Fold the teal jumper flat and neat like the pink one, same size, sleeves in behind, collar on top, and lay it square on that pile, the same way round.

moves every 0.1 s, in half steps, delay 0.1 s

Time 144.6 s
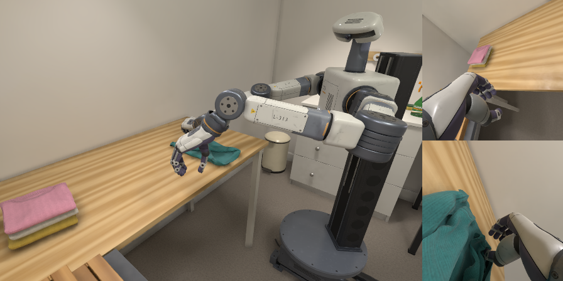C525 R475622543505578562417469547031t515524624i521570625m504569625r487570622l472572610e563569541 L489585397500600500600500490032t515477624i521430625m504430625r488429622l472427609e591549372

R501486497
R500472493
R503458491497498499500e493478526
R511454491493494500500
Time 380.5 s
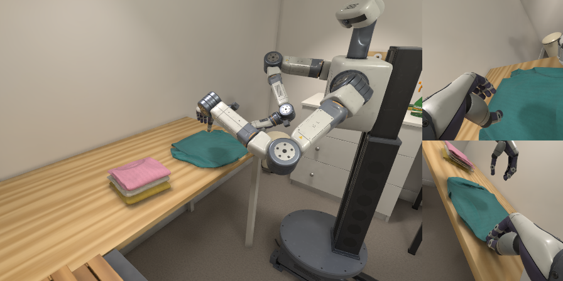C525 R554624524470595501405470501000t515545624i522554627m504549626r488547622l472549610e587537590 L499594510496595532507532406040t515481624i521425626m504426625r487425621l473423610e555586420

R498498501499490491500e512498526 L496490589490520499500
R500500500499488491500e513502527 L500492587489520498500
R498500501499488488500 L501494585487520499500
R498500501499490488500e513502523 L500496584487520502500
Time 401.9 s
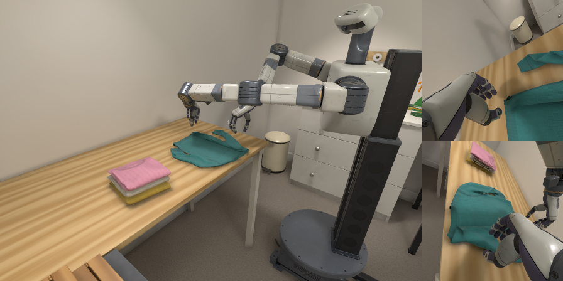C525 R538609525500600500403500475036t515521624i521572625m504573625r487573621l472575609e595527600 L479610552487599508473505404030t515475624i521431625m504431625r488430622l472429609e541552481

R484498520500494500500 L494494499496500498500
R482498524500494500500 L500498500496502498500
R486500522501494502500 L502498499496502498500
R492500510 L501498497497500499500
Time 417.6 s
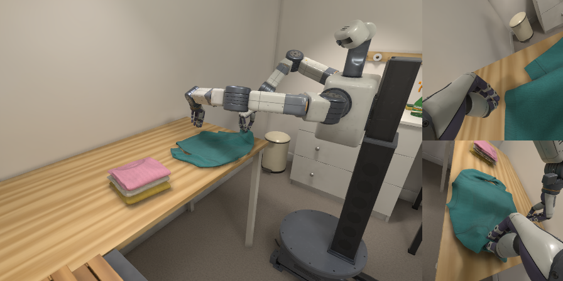C525 R549614540501600500404501471000t515540625i522552626m504552625r488547622l472549609e620536608 L486617562488599503477500403000t514456623i523448626m504450625r487449622l472447609e526555471

R500500500
hold
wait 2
R497476492 L503492508499502496500t500499500i500501500m500499500r500499500l500499500
R492452484 L507486514497506492500t500509501i501492501m500492500r500491501l499492501
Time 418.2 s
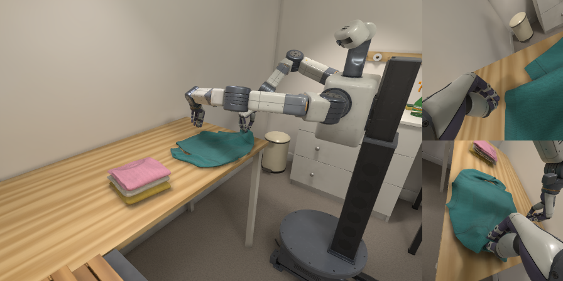C525 R549613539501600500404501471000t515540625i522552626m504552625r488547622l472549609e620535608 L486616563490599503476500403000t515456623i523447626m504450625r487449622l472447609e526555472

R485448477501498502500 L510484519497506492500t500523501i501481501m500481501r500483501l499483501
R482456473 L510486519497506492500t500527500i500478500m500479500r500480500l500480501
R480464470 L509490521497506492500t500520500i499484499r500488499
R475470466 L509492521497506492500i498491499m500490500r500491499l501491499
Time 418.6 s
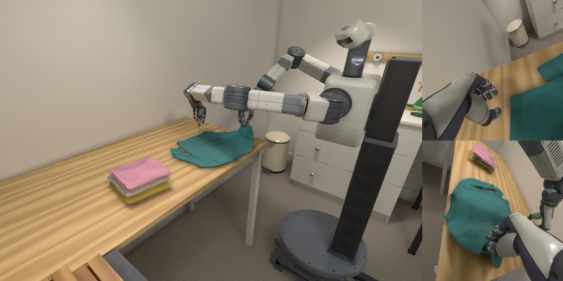C525 R545603534500600501404500471000t515540625i522552626m504552625r488547622l472549609e618530603 L488613567496600501472500404039t515481624i523426626m504429625r487429622l472427611e527556479

R469476461 L509496521498506494500t500503500m500494500r500493500l501494499
R468482459 L509496521498506494500r500495500
R480490473498500501500 Lt501499501i499500500
R492498491
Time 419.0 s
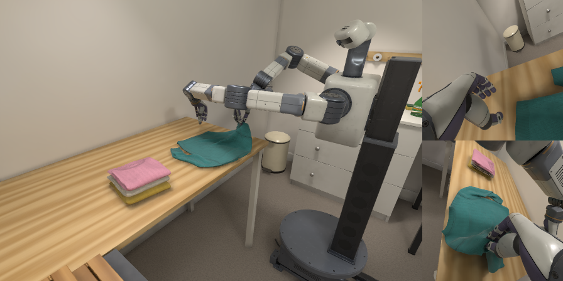C525 R539599526500600500404500470000t515540625i522552626m504552625r488547622l472549609e613530596 L490612571500600500468500405046t515484624i521422626m504423625r487423622l472421610e529557485

L500500500
hold
hold
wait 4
L500500500
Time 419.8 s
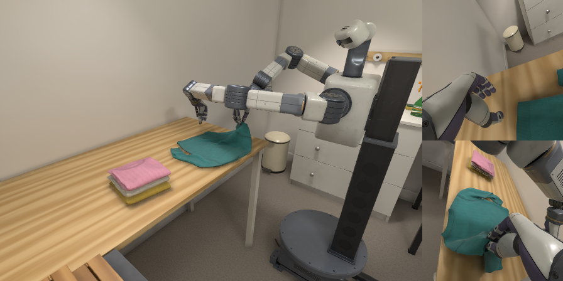C525 R539599526500600500404500471000t515540625i522552626m504552625r488547622l472549609e613530596 L490612571500600500468500405045t515483625i521423626m504423625r487423622l473421610e529557485

hold
R501500502 L499500498500498500500t500502500i500499500m500498500r500498500l500498500
R502502503 L498500494500490500500
R504502507 L498502489500482500500
R506504508 L496502486500476500500
R505506511 L493502483500472500500e497476459
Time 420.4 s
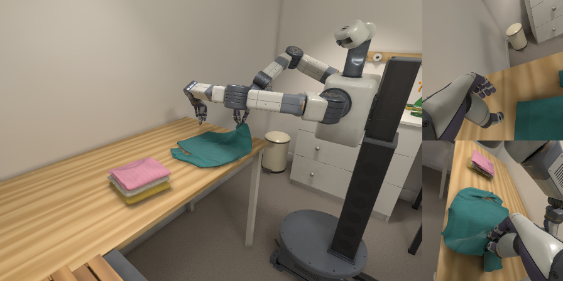C525 R540599527500600500404500470000t515540625i522552626m504552625r488547622l472549609e614530597 L489613569500600500477500403048t515485625i521422626m504421625r487421622l472419610e527555480

R506508513 L494506480500466500500
R506508513 L495506482502464499500
R504510514 L496508483500464500500
R505510516 L496510483500464500500
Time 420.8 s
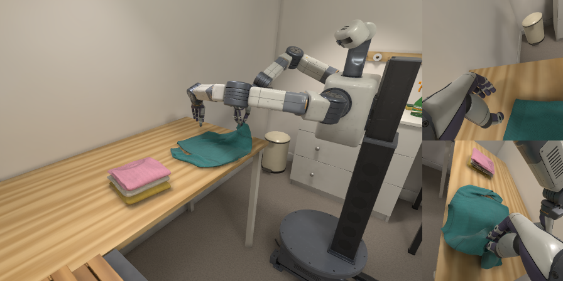C525 R541601530500600500404500471000t515540625i522552626m504552625r488547622l472549609e615531600 L488614565500600500502500400048t515485625i521422626m504421625r487421622l472419610e527550471

R507510517 L499510484500464500500
R508512516 L502512484500462500500
R508514516 L502516484500462500500
R507516517 L503518486500466500500e506476494
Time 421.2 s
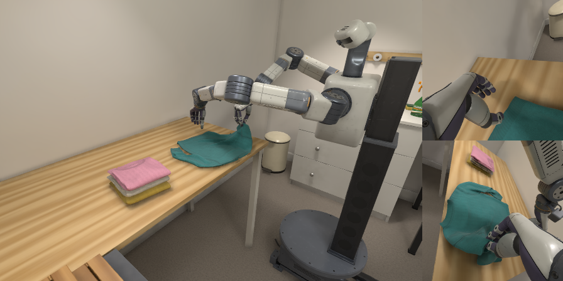C525 R542603533500600500404500471000t515540625i522552626m504552625r488547622l472549609e617532603 L488617561500600500530500405049t515485625i521422626m504421625r487421622l472419610e528543467

R505516516e507500507 L503518491500468500500e503488493
R504512514 L502518492500474500500e502492499
R502508511 L503512493500480500500e501492502
R503508508 L502508496500486500500
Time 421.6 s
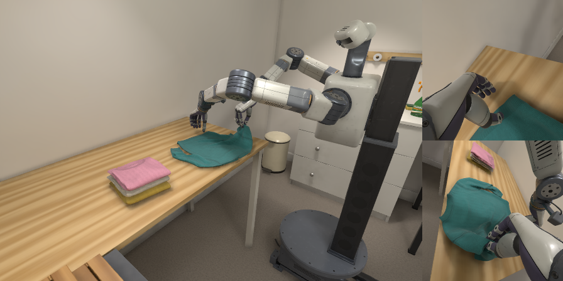C525 R543606537500600500404500471000t515540625i522552626m504552625r488547622l472549609e618532604 L489620559500600500549500413049t515485625i521422626m504421625r487421622l472419610e528541467

L502504499
L500502500500498500500
hold
hold
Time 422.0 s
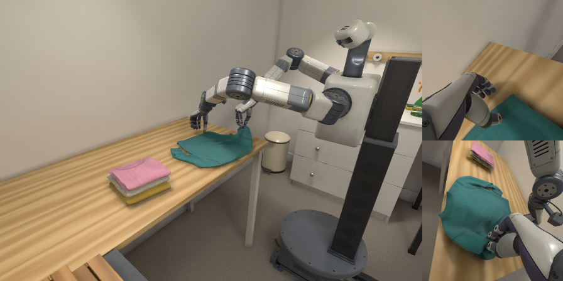C525 R544607537500600500404500471000t515540625i522552626m504552625r488547622l472549609e618532605 L489621559500600500554500416049t515485625i521422626m504421625r487421622l472419610e529541467

L501506497
L501518497
L501526497
L499526498
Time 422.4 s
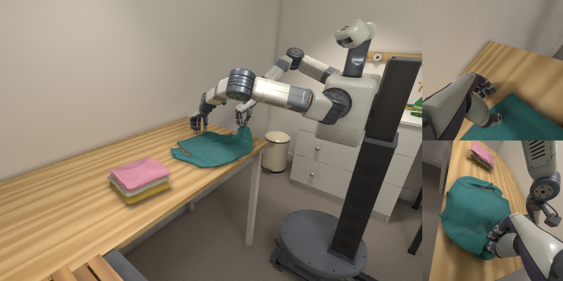C525 R544607537500600500404500471000t515540625i522552626m504552625r488547622l472549609e618532605 L489624558500600500553500415049t515485625i521422626m504421625r487421622l472419610e528542467

L499520498
L502516499
L502512499
hold
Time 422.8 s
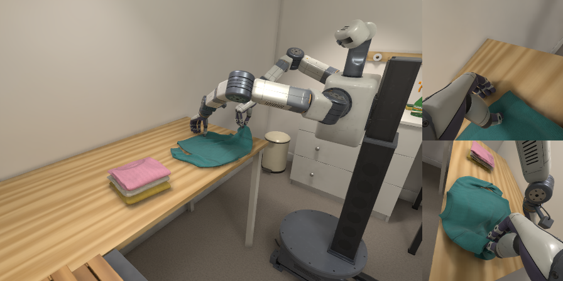C525 R544607537500600500404500471000t515540625i522552626m504552625r488547622l472549609e618532605 L489627558499600500553501415048t514485625i521422626m504421625r487421622l472419610e528543468

L499510498t501500500
hold
hold
L499508498
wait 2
Lt501495500i500506500m500505500r500505500l500503500
hold
Li500507499m500505500r500505500l500503500
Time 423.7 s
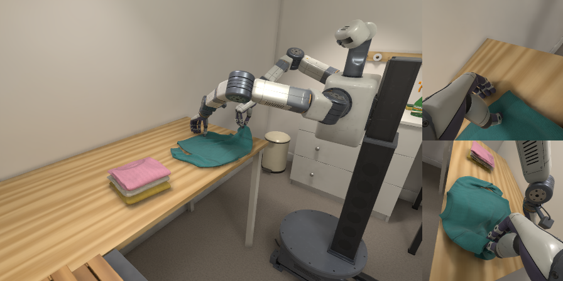C525 R544607537500600500404500470000t515540625i522552626m504552625r488547622l472549609e618532605 L489627558500600500553500415043t514484624i521426626m504425625r487425622l472421610e528543468

Lt501495500i500507500m500505500r500505500l500504500
Li500506500m500505500r500505500
Lt501500500i500505500m500505500r500505500l500504500
L498506501i500506500m500505500r500505500l500504500
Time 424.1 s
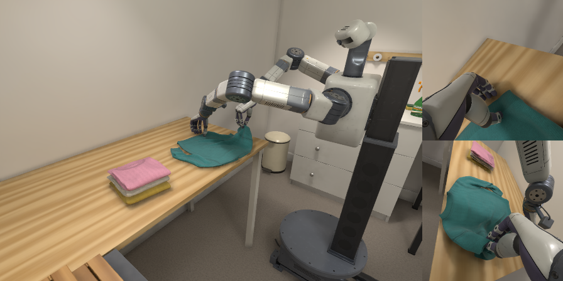C525 R544607537500600500404500471000t515540625i522552626m504552625r488547622l472549609e618532605 L489627558500600500553500415035t514483624i521434626m504431625r487431622l472426610e528543468

Li500506500m500505500r500505500l500504500
Li500506500m500505500r500505500l500504500
L499506498i500506500m500505500r500505500l500505500
Li500506500m500505500r500505500l500505500
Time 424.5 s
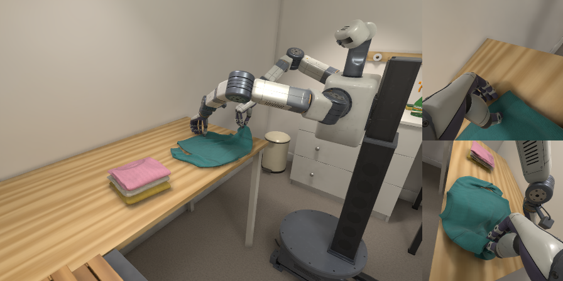C525 R544607537500600500404500471000t515540625i522552626m504552625r488547622l472549609e618532605 L489627558500600500553500415030t514483624i521441626m504437625r487437622l472431610e528543468

Li500506500m500505500r500506500l500506500
Li500507500m500505500r500506500l500506500
Li500507499m500505500r500506500l500506500
Li500507498m500505500r500506500l500506500
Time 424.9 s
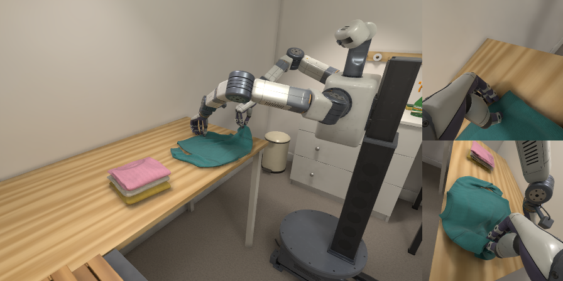C525 R544607537500600500404500471000t515540625i522552626m504552625r488547622l472549609e618532605 L489627558500600500553500415022t515483624i521449626m504443626r487444622l472439610e528543468

Lm500506500r500506500l501506500
L500508500m500506500r500506500l501506500
Lm500506500r500505500l500506500
Lt501489499m500502499l500507499
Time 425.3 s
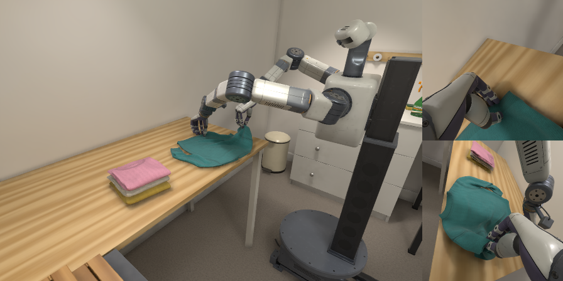C525 R544607537500600500404500471000t515540625i522552626m504552625r488547622l472549609e618532605 L489627558500600500553500415016t514483624i521453624m504450626r487451622l472446610e528543468

Lt502475495i499507497m501504497
Lt504462489i498514493m501507495
Lt504466487i498516492m501509496l500501500
Lt504470488i498516492m501508497
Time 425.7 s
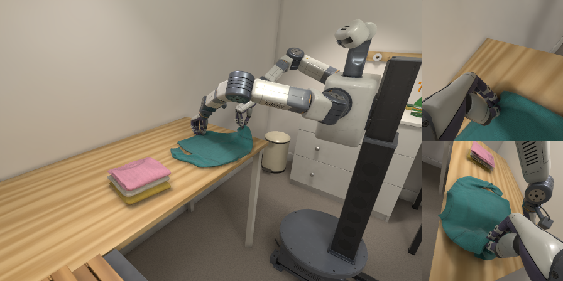C525 R544607537500600500404500471000t515540625i522552626m504552625r488547622l472549609e618532605 L489627558500600500553500415000t515468623i521455624m505455623r487453622l472451609e528544468

Lt504470487m501507497
L499506498t504469487
Lt504468486
Lt504467486
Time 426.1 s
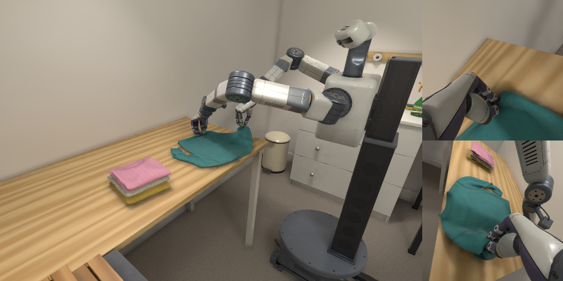C525 R544607537500600500404500471000t515540625i522552626m504552625r488547622l472549609e618532605 L489627558500600500553501415000t515467623i521454624m503457623r487453622l472451609e528544468

L497508499
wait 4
L499506498
hold
hold
hold
L497494502499496498500e499506498
L492482503499492498500e498508494
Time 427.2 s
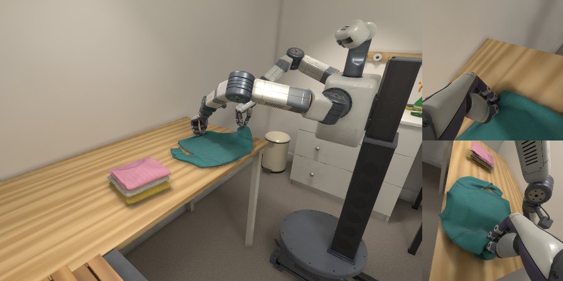C525 R544607537500600500404500471000t515540625i522552626m504552625r488547622l472549609e618533605 L489627558500600500554500416000t515467623i521454624m503457623r487453622l472451609e528544468

L491474504500490500500e497510492
L493470504500490500500e498504494
L494470506500488500500e498508497
L493470507500486500500e499506498
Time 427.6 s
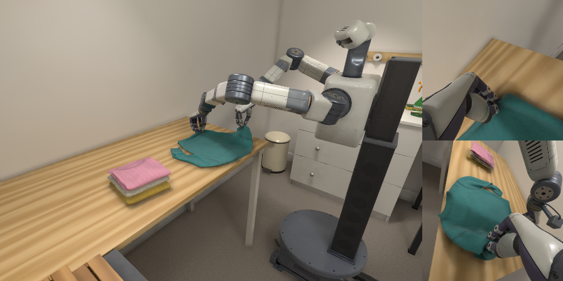C525 R544607537500600500404500471000t515540625i522552626m504552625r488547622l472549609e618532605 L487621559500600500560499420000t515467623i521453624m503457623r487453622l472451609e527546466

L491472508500484500500
L489474509500486500500
L494484506500492500500
hold
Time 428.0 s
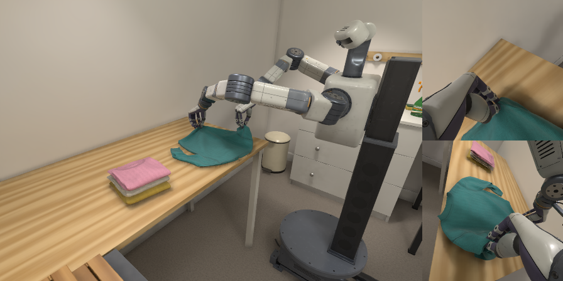C525 R544607537500600500404500471000t515540625i522552626m504552625r488547622l472549609e618533605 L486616561501600500568499427000t515467623i521453624m503457623r487453622l472451609e528544467

L500500500
hold
hold
hold
hold
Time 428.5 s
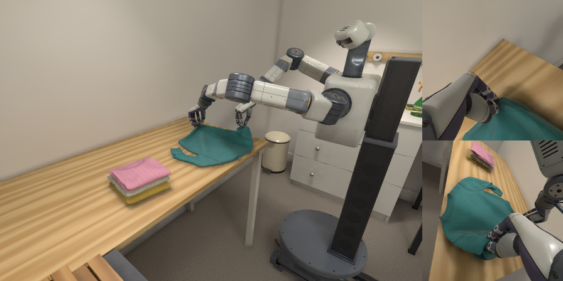C525 R544607537500600500404500471000t515540625i522552626m504552625r488547622l472549609e618533605 L486615561501600500568499427000t515467623i521453624m503457623r487453622l472451609e528544467

L500498500503498498500
L497496499507498493500
L497494499511500488500
L497494499514500486500
L497492499516500485500
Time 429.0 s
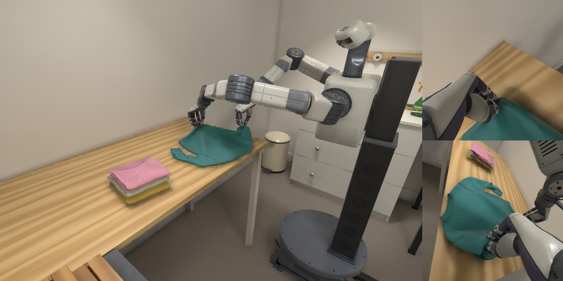C525 R544607537500600500404500471000t515540625i522552626m504552625r488547622l472549609e618533605 L486614561507600506568500427000t515467623i521453624m503457623r487453622l472451609e527547464

L498490501517500482500
L498490501518500481500
L498492501518500481500
L497494499517500482500
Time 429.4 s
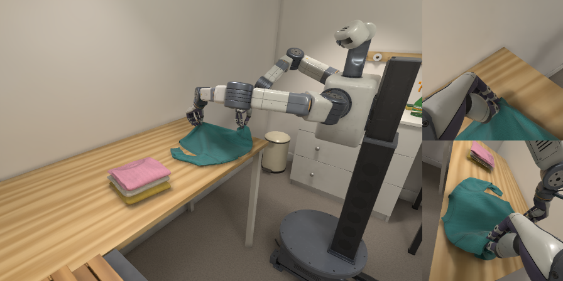C525 R544607537500600500404500471000t515540625i522552626m504552625r488547622l472549609e618533605 L486612562520596519568500427000t515467623i521453624m503457623r487453622l472451609e526552461

L497494499516500485500
L498494501513500487500
L498496501509500489500
L500498500
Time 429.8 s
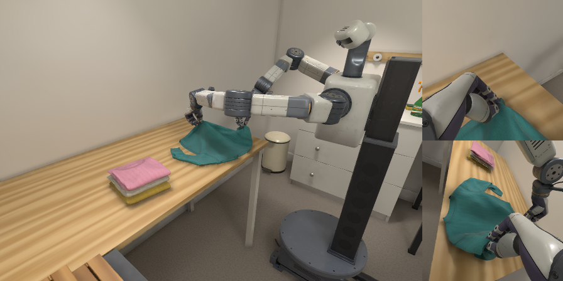C525 R544607537500600500404500471000t515540625i522552626m504552625r488547622l472549609e618533605 L486611562530591529568500427000t515467623i521453624m503457623r487453622l472451609e526557459

hold
hold
hold
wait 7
L501506502498500501500
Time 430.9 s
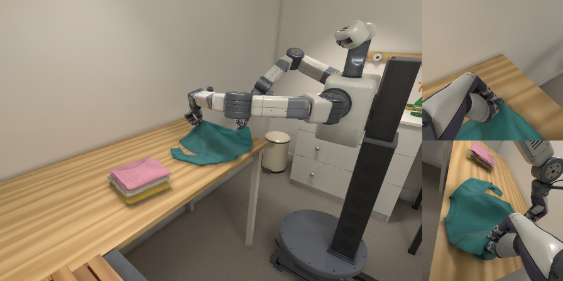C525 R544607537500600500404500471000t515540625i522552626m504552625r488547622l472549609e618533605 L486610562532590530568500427000t515467623i521453624m503457623r487453622l472451609e526557458

L499512503498500504500
L498516501494500506500
L499518498493500507500e500490507
L497518495491498508500e499484510
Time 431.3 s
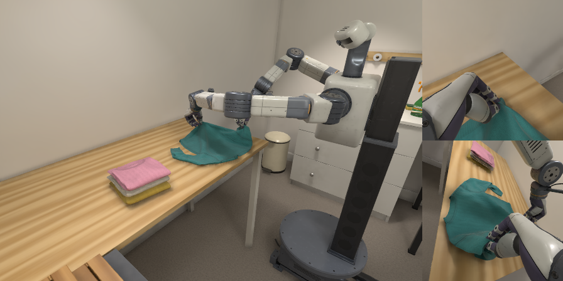C525 R543607537500600500404500471000t515540625i522552626m504552625r488547622l472549609e618532605 L485614562528592526568500427000t515467623i521453624m503457623r487453622l472451609e526557460

L492518491489498512500
L488516486487498513500
L487516484487498513500
L487516484487498513500
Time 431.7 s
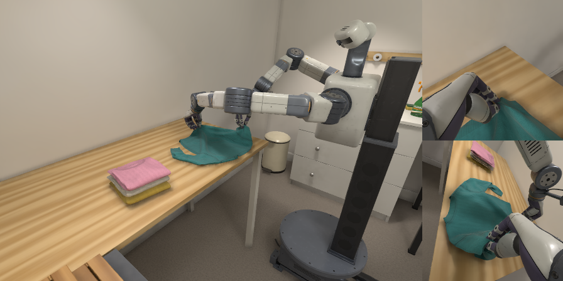C525 R544607537500600500404500471000t515540625i522552626m504552625r488547622l472549609e618533605 L483618559519596518569500428000t515467623i521453624m503457623r487453622l472451609e526554461

L487516484487500513500
L487518484489500512500
L488516486489500512500
L489514488491500511500
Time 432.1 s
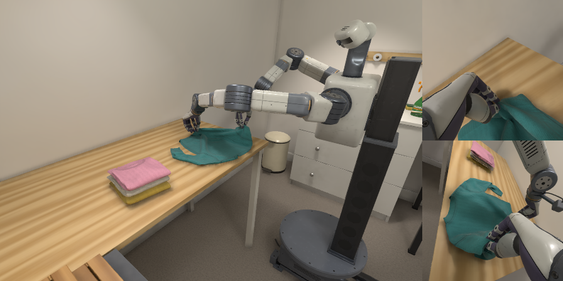C525 R544607537500600500404500471000t515540625i522552626m504552625r488547622l472549609e618533605 L480621556510599510570500428000t515467623i521453624m503457623r487453622l472451609e526552462

L491514489491500511500
L493512490491500508500
L496508493494500506500
hold
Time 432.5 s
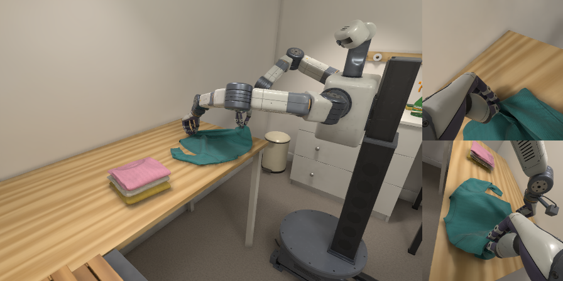C525 R544607537500600500404500471000t515540625i522552626m504552625r488547622l472549609e618532605 L478624553504600504569500428000t515467623i521453624m503457623r487453622l472451609e527551462

hold
L498500501
hold
hold
hold
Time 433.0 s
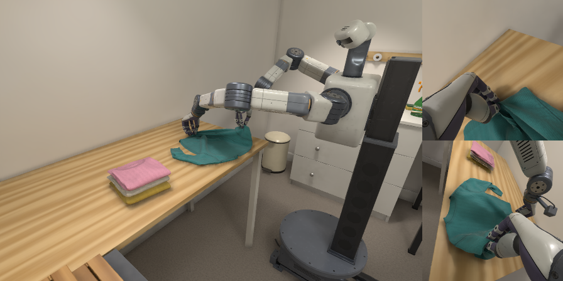C525 R544607537500600500404500471000t515540625i522552626m504552625r488547622l472549609e618533605 L478624553503600504569501428000t515467623i521453625m503457623r487453622l472451609e527551462

Lt504469487m502506497
Lt503475491i498511495m501500499r500496500l499495501
Lt501494498i500493500m500486502r499483502l498487502
Lt500511501i501480502m499474503r499474502l500476501
Lt501516501i503478501m500475502r500483499l501481500
Li502484500m501485500r501493498l502490499
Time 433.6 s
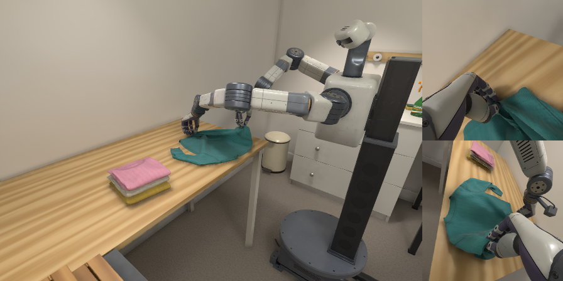C525 R544607537500600500404500471000t515540625i522552626m504552625r488547622l472549609e618533605 L478624553503600504569501428024t515473624i520436626m503433626r486431623l471430611e527551462

Lt500507500i501490499m501493499r501496498l501494499
Li501496499
hold
hold
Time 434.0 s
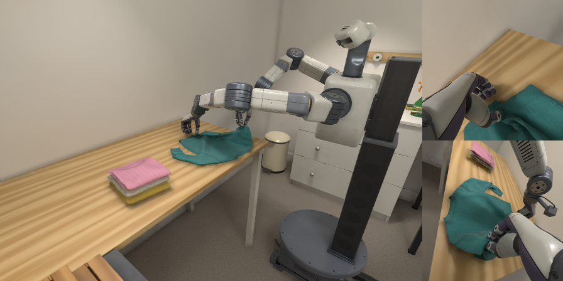C525 R544607537500600500404500471000t515540625i522552626m504552625r488547622l472549609e618533605 L478624553503600504569501428039t515480624i521427625m504426625r487426621l472424610e527551462

Lr500499500
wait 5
L501486502497506502500
L501472502495512503500
L502470503495520503500e502490499
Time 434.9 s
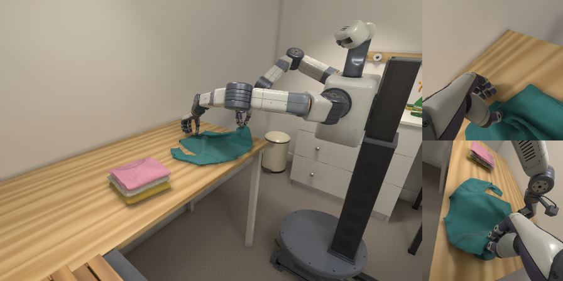C525 R543607537500600500404500471000t515540625i522552626m504552625r488547622l472549609e618532605 L478621554502600502566500425039t515480624i521427625m504426625r487426621l472424610e527550462

L503478505496526505500e499496503
L508486509498530504500e499508498
L512492511500534500500e499514498
L515496512500536500500
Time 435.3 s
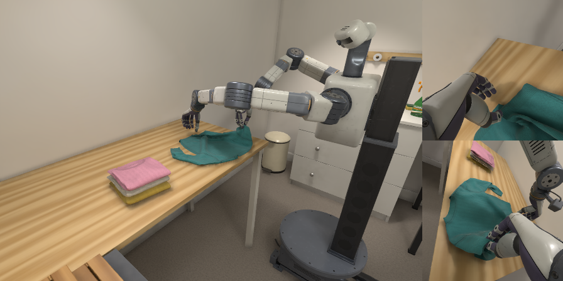C525 R544607537500600500404500471000t515540625i522552626m504552625r488547622l472549609e618532605 L479618555500600500548500412039t515480624i521427625m504426625r487426621l472424610e527551462

L519498514500536500500
L523498516500536500500
L523498516500536500500
L523498516500536500500
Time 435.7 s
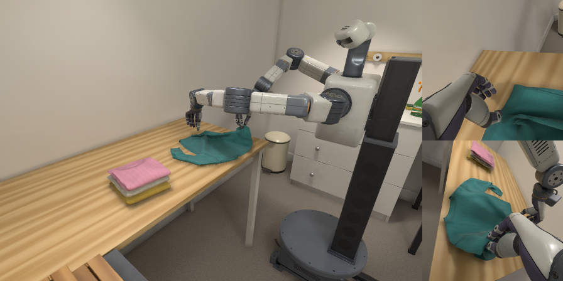C525 R544607537500600500404500471000t515540625i522552626m504552625r488547622l472549609e618532605 L484617559500600500523500403039t515480624i521427625m504426625r487426621l472424610e526556464

L522500514500536500500
L520504513500536500500
L519506514499536498500
L519508514499536498500
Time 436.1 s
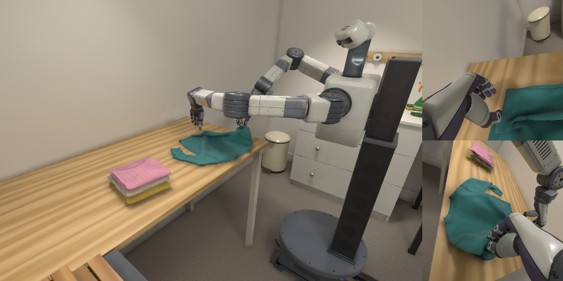C525 R544607537500600500404500471000t515540625i522552626m504552625r488547622l472549609e618532605 L488618562500600500496500400039t515480624i521427625m504426625r487426621l472424610e526561469

L520512513502536499500
L519514511502532499500e502510528
L517514511500530500500e504508531
L513510508500524500500
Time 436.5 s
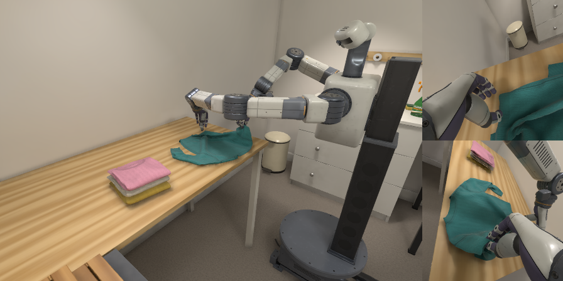C525 R544607537500600500404500470000t515540625i522552626m504552625r488547622l472549609e618533605 L492620564500600500471500404039t515480624i521427625m504426625r487426621l472424610e526564475

L512510507500518500500
hold
hold
L500500500
